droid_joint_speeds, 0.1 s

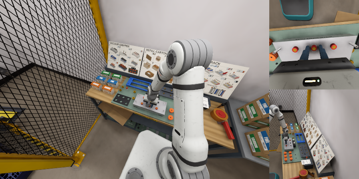R joints -36 36 127 0 18 30, 391 243 856, -1 0 -100, -10 99 0, 33. Torso joints 549. Base. Camera -9 184 1573, 55 28 -79, 46 -89 0

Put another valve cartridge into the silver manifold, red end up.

[-0.14, -0.14, -0.28, -0.01, 0.43, 0.15, 0.70, -0.001, 0.000, 0.000, 0.00]
